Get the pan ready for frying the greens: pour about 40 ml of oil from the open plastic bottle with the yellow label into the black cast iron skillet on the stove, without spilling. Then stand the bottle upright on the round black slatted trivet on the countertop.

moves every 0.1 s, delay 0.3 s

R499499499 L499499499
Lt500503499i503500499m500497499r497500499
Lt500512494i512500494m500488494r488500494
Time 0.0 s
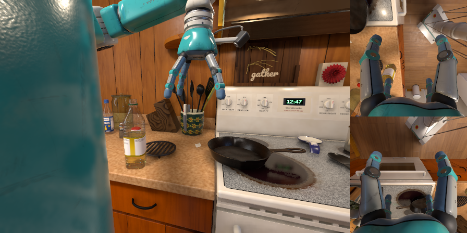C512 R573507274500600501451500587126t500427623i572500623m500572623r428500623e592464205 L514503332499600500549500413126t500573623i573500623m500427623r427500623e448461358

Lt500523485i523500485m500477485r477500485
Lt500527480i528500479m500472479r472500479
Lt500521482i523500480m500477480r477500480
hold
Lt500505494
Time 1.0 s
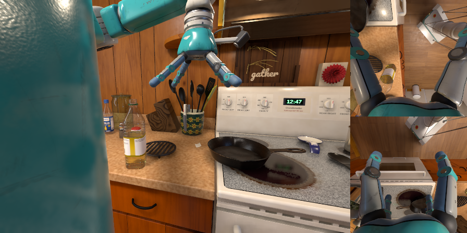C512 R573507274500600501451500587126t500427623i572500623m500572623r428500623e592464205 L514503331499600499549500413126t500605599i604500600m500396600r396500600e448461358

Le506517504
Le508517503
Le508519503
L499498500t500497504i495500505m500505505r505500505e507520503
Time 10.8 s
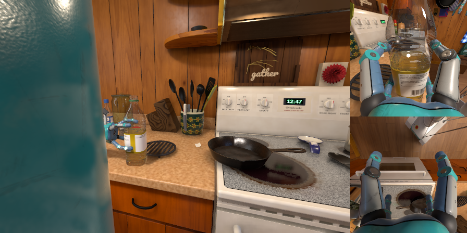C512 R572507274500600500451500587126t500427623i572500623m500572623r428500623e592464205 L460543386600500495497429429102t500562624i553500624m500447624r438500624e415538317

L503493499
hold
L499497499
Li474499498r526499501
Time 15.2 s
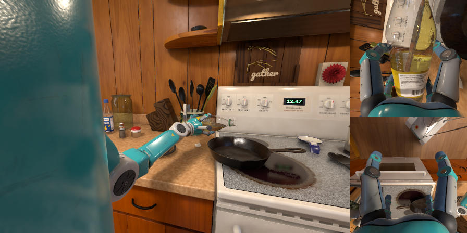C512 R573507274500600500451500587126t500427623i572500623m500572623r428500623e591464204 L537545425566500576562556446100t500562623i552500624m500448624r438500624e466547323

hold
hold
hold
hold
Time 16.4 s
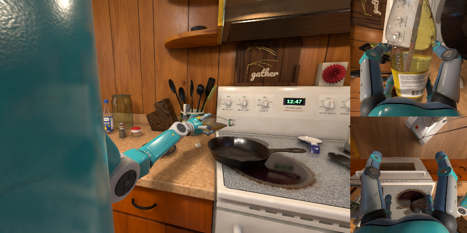C512 R573507274500600500451500587126t500427623i572500623m500572623r428500623e591464204 L538544425565500576562557446099t500561623i552500624m500449624r438500623e467547322

hold
hold
hold
Le496500502
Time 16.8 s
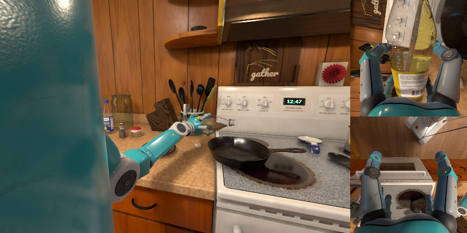C512 R573507274500600500451500587126t500427623i572500623m500572623r428500623e591464204 L538544425565500576562557446099t500561623i552500624m500449624r438500623e467547322

L498496498501500501500
L498496499502500501500e495499502
L499497499502500501500e494497504
L499497499502500502500e494498503
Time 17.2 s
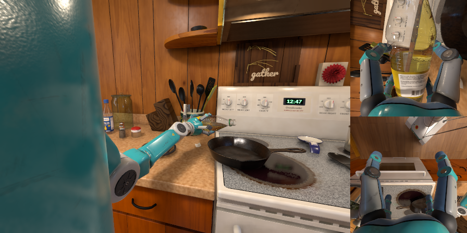C512 R573507274500600500451500587126t500427623i572500623m500572623r428500623e591464204 L538544425565500576562557446099t500561623i552500624m500449624r438500623e466547323

L499497499503500503500e495499502
L499497499503500503500
L498496499503500502500e496499502
L499496499503500502500e495498503
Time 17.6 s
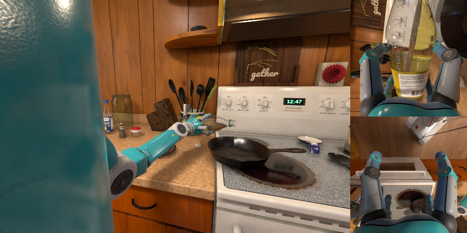C512 R573507274500600500451500587126t500427623i572500623m500572623r428500623e591464204 L537544425566500576561559447099t500561623i552500624m500449624r438500623e464547324

L499496499503500502500e496498503
L499497498502500502500e497499502
L499497498502500502500e497499501
Le497499502
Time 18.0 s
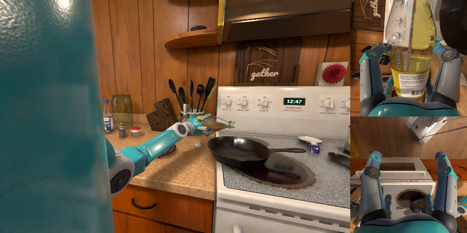C512 R573507274500600500451500587126t500427623i572500623m500572623r428500623e591464204 L537544425566500576559563449099t500561623i552500624m500449624r438500623e463546325

hold
hold
hold
hold
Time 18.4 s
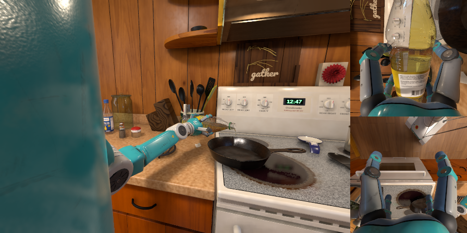C512 R573507274500600500451500587126t500427623i572500623m500572623r428500623e591464204 L538544425566500575557565450099t500561623i552500624m500449624r438500623e462546325

hold
hold
hold
hold
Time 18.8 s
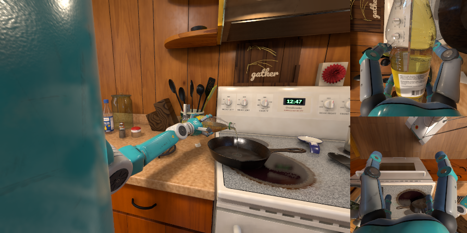C512 R573507274500600500451500587126t500427623i572500623m500572623r428500623e591464204 L537544425566500575557565450099t500561623i552500624m500449624r438500623e462546326

hold
hold
hold
hold
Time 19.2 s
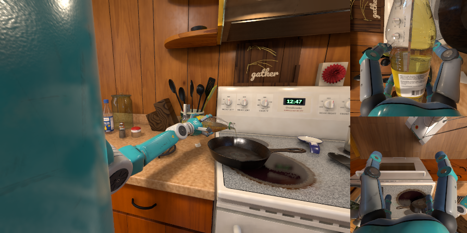C512 R573507274500600500451500587126t500427623i572500623m500572623r428500623e591464204 L537544425566500575557565450099t500561623i552500624m500449624r438500623e462546326

hold
hold
hold
hold
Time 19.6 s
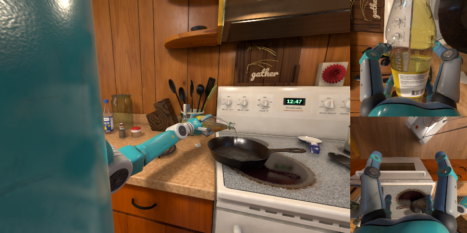C512 R573507274500600500451500587126t500427623i572500623m500572623r428500623e591464204 L537544425566500575557565450099t500561623i552500624m500449624r438500623e462546326

hold
hold
hold
hold
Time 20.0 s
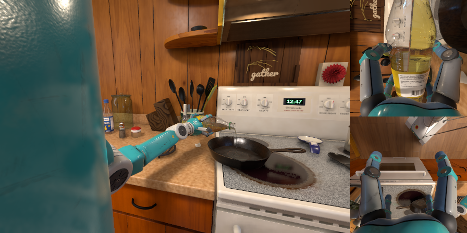C512 R573507274500600500451500587126t500427623i572500623m500572623r428500623e591464204 L537544425566500575557565450099t500561623i552500624m500449624r438500623e462546326

hold
hold
hold
hold
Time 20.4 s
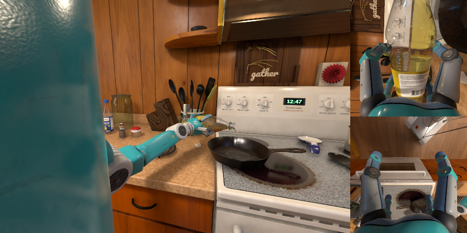C512 R573507274500600500451500587126t500427623i572500623m500572623r428500623e591464204 L537544425566500575557565450099t500561623i552500624m500449624r438500623e462546326

hold
hold
hold
hold
